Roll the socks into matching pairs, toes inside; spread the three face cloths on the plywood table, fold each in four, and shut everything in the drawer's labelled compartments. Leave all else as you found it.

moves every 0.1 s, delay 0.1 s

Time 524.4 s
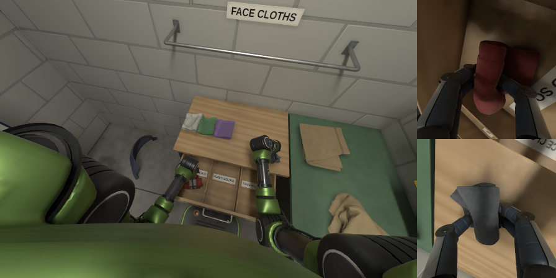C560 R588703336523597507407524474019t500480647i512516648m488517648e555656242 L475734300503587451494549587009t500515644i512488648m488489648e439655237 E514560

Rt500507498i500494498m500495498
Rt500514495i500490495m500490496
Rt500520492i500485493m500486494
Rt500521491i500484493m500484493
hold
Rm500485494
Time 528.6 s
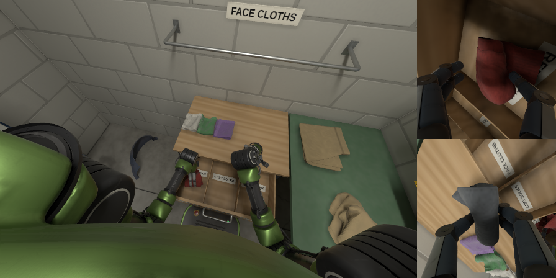C560 R552679321517597517432524431013t500483645i512512647m488513647e557657222 L475729307503587450494550587080t500549646i512452646m488452647e442656241 E514560

hold
hold
hold
hold
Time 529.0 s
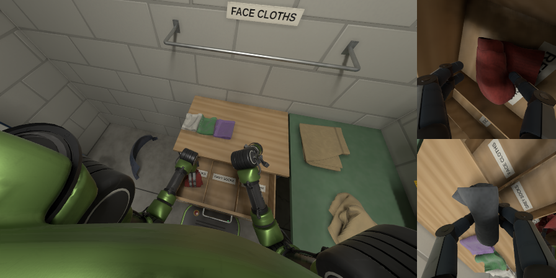C560 R552679321517597517432524431013t500483645i512512647m488513647e557657222 L475729307503587450494550587080t500549646i512452646m488452647e442656241 E514560

hold
hold
hold
hold
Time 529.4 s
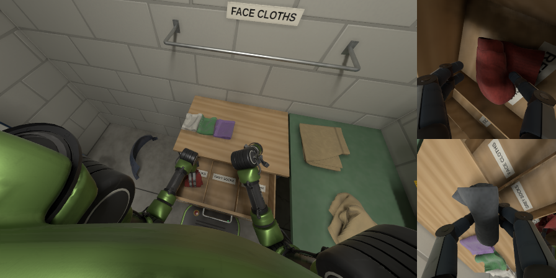C560 R552679321517597517432524431013t500483645i512512647m488513647e557657222 L475729307503587450494550587080t500549646i512452646m488452647e442656241 E514560

hold
hold
hold
hold
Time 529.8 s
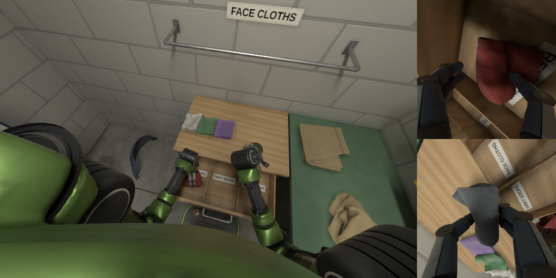C560 R552679321517597517432524431013t500483645i512512647m488513647e557657222 L475729307503587450494550587080t500549646i512452646m488452647e442656241 E514560

hold
hold
hold
hold
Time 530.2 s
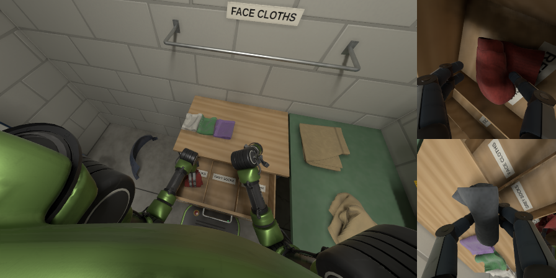C560 R552679321517597517432524431013t500483645i512512647m488513647e557657222 L475729307503587450494550587080t500549646i512452646m488452647e442656241 E514560

hold
hold
hold
hold
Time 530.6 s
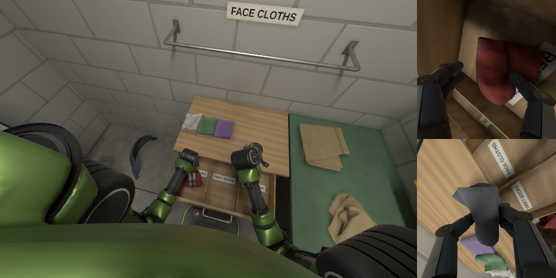C560 R552679321517597517432524431013t500483645i512512647m488513647e557657222 L475729307503587450494550587080t500549646i512452646m488452647e442656241 E514560

hold
hold
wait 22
L500497498503500500500t500497500i500504500m500503500
L500494497507501500500t500488500i500512500m500511500
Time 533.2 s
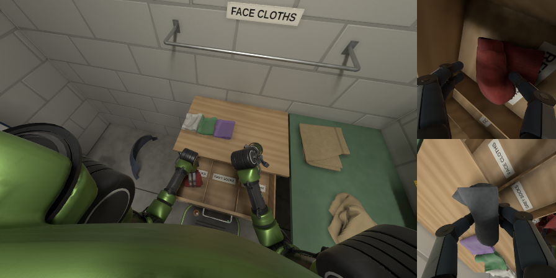C560 R552679321517597517432524431013t500483645i512512647m488513647e557657222 L475729307503587450494550587080t500549646i512452646m488452647e442656241 E514560

L499490495511501500500t500488500i500512500m500512500
L499488494514502501500t500488500i500512500m500512500
L499488494516502501500t500489500i500511500m500511500
L500490493517502501500t500495500i500503500m500503500
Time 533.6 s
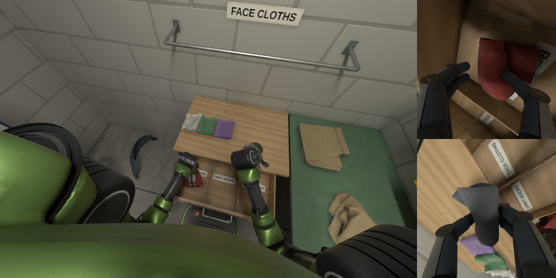C560 R552679321517597517432524431013t500483645i512512647m488513647e557657222 L475727306502592462495538592055t500537646i512465646m488464647e439654236 E514560

L499493493517502501500i500502500m500503500
L499496492517502501500t500497499i500502499m500503499
L499499491517502500500t500490498i500508499m500508499
L499501490517501500500t500497500i500502500m500502500
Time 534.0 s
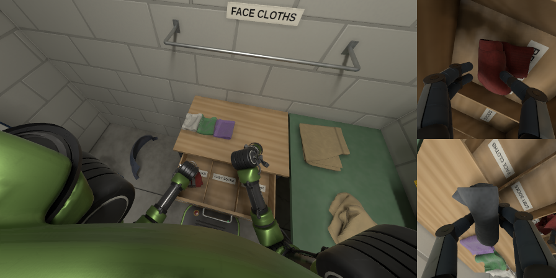C560 R552679321517597517432524431013t500483645i512512647m488513647e557657222 L474725305500598480497520598045t500531645i512469646m488469646e431651228 E514560

L499504489517501500500t500492498i500506499m500506499
L499505489518501500500t500504501i500499501m500499501
L499507489518502500500
L499508490517502500500
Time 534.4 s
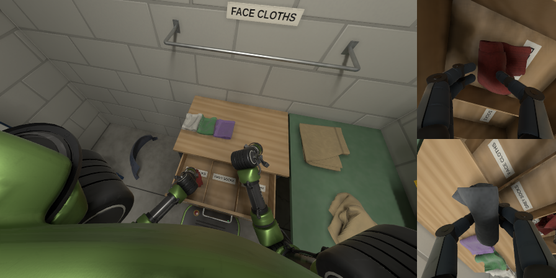C560 R552679321517597517432524431013t500483645i512512647m488513647e557657222 L474726302500600500498500600036t500527645i512473646m488473646e419647224 E514560

L499508491516502500500m500499500
L500508493516502499500
L500509495513501499500
L501509497511501499500
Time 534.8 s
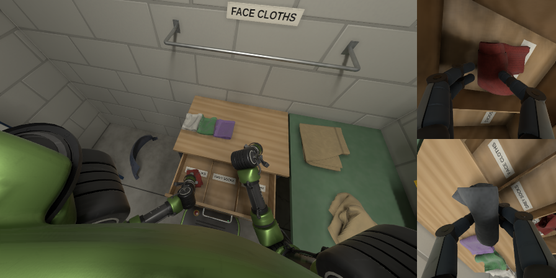C560 R553679321517597517432524431013t500483645i512512647m488513647e557657222 L474729300500598519501481598041t500530645i512472647m488471647e408644229 E514560

L501510498509501500500
L501510498508501500500
L500511498508501500500
L500510498507501500500
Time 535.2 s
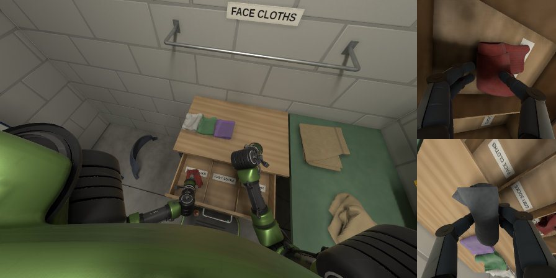C560 R553679321517597517432524431013t500483645i512512647m488513647e557657222 L474732299500596529502471596042t500530645i512472647m488471647e403643236 E514560

L500509499506500500500
L501506499504500500500
L500504499
L500502499501500500500
